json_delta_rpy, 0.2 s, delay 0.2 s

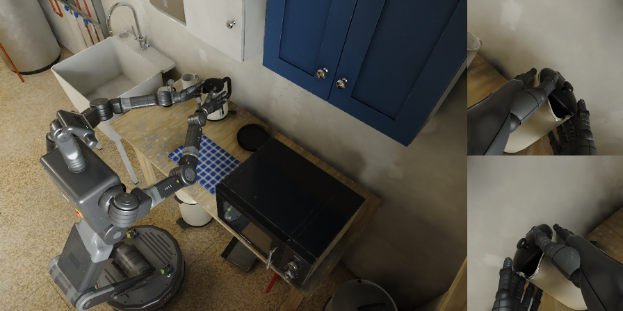R 744 115 1027, 43 89 -18, 88 -46 -13, 49, tips 68 88 87, 34 145 94, 6 157 97, -23 148 93, -49 123 83. L 740 111 1027, 49 -85 -18, -84 -52 14, 49, tips 69 -87 86, 34 -146 93, 6 -157 98, -23 -147 95, -49 -124 82. Camera -132 -910 2261, 44 42 -80, 68 -73 0

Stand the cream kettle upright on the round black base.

{"right": {"position": {"x": 0.0, "y": 1.1, "z": -0.1}, "rotation": {"roll": -0.1, "pitch": 0.1, "yaw": -0.1}, "index": {"index_x": 0.4, "index_y": 0.8, "index_z": -1.1}, "little": {"little_x": -0.8, "little_y": 1.1, "little_z": -0.6}}, "left": {"position": {"x": 0.1, "y": -2.2, "z": 0.7}}}
